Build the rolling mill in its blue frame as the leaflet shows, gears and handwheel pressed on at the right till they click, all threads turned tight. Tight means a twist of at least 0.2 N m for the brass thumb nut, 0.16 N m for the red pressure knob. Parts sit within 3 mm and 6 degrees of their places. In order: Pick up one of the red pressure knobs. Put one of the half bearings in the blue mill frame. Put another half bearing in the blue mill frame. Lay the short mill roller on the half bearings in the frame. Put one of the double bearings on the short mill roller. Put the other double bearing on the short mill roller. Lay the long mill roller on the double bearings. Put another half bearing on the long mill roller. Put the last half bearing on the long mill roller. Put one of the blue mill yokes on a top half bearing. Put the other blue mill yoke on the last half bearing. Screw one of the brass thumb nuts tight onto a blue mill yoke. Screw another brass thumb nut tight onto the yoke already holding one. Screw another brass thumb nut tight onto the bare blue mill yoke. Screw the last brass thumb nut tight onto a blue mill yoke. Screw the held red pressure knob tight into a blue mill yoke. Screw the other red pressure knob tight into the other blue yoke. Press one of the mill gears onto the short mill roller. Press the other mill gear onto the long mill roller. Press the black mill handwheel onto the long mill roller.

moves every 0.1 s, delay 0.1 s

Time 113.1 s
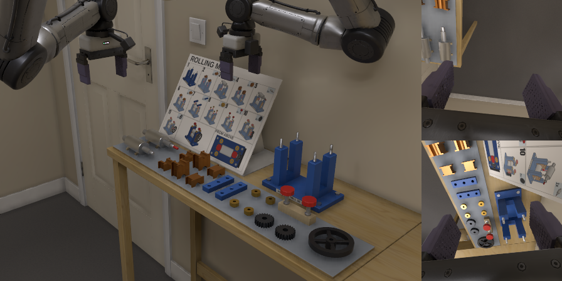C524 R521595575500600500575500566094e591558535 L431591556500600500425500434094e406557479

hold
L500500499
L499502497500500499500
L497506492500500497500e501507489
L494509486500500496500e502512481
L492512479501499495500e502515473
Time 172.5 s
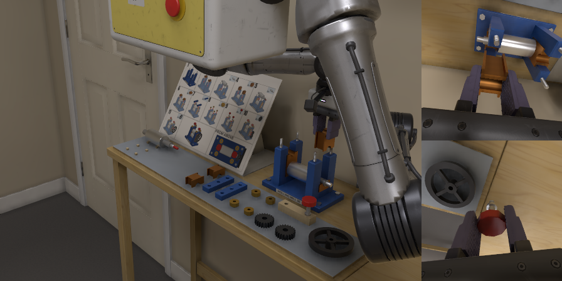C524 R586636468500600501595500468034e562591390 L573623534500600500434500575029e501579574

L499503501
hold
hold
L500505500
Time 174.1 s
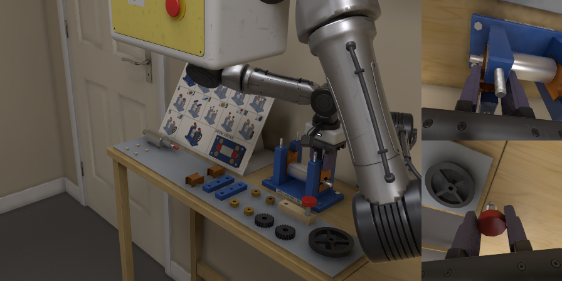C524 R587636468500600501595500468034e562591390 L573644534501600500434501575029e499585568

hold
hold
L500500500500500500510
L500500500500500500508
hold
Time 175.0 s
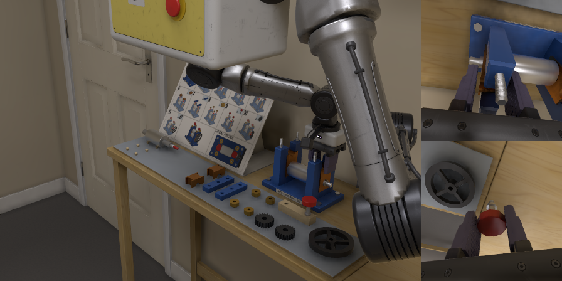C524 R587636468500600501595500468034e562591390 L572644534500600499434501575037e499584569

L498459502500501500500
L495451505500502500518
L482460514500507500500
L469475524500512500500
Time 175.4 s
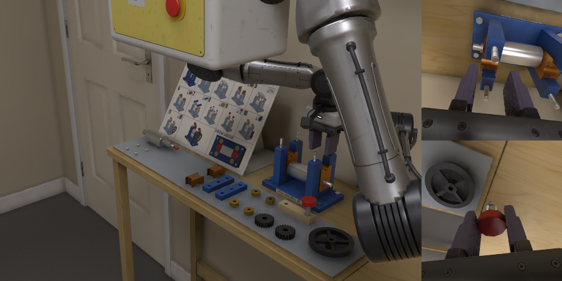C524 R587636468500600501595500468034e562591390 L571626535501600499436501577037e498580577

L458493532500516501500
L455505534500517501500e456488532
L454512535500518500500e453486530
L455512534500517500500e453484527
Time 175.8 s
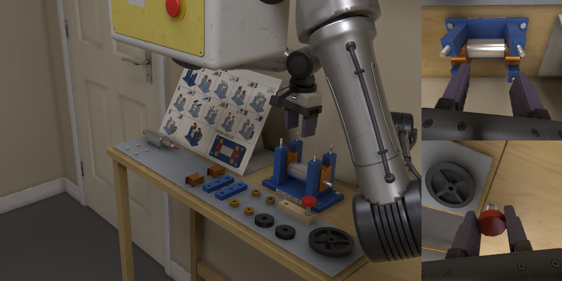C524 R587636468500600501595500468034e562591390 L553624548501600500455501589055e480575590

L455512534500517501500
L455511534500518501500
L455511535500518500500
L455511535500517500500
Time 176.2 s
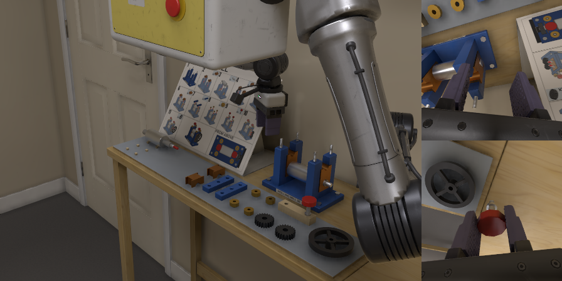C524 R587636468500600501595500468034e562591390 L537628561500600499477501597055e465569597

L455512534500517500500
L455512534500517500500
L455511534500517500500
L455511535500518500500
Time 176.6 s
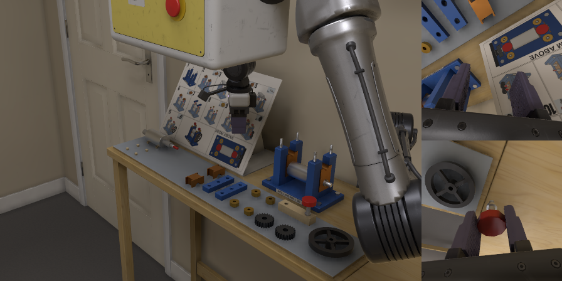C524 R587636468500600501595501468034e562591390 L515634577501600499505501600055e441557603

L455511535501518500500e467473504
L455511535501517500500
L456511534500517500500
L454512534500518501500
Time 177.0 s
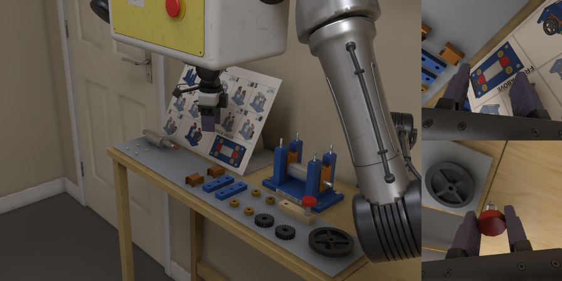C524 R586636468500600501595500468034e562591390 L499638590501600500528500596055e430548604

L455511534500518500500
L455511534500517500500
L455511535500517500500
L456511534500518500500
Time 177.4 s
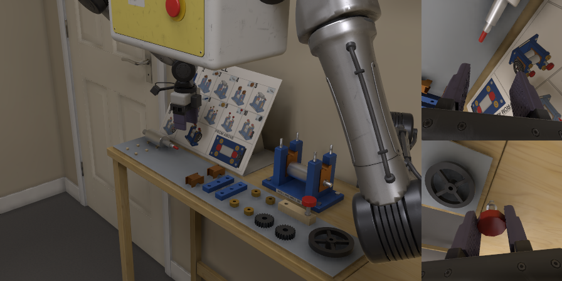C524 R587636468500600501595500468034e562591390 L479643605500600499552500586055e420540602

L455511534501518500500
L458511532501516500500
L470513523500512500500
L483514513500507500500
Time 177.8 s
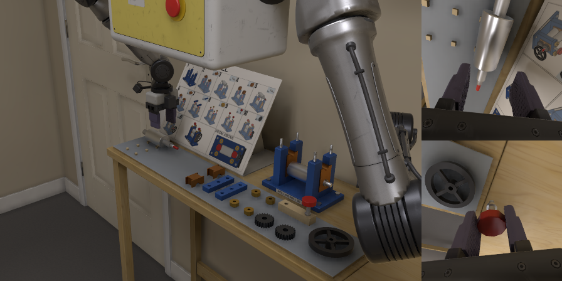C524 R586636468500600501595500468034e562591390 L459648620500600500573500569055e415536601

L494510505
hold
hold
L500500500
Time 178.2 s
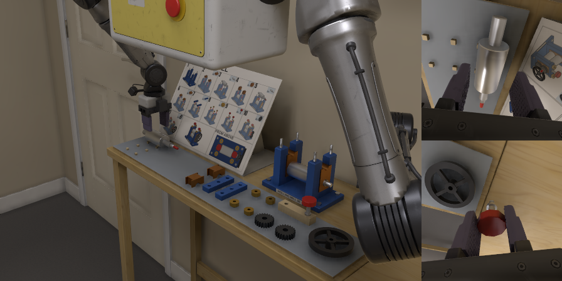C524 R587636468500600501595500468034e562591390 L456652623500600500575500566055e415538601

L500501499
L499507499
L498514499
L498519499500500501500
L500519499
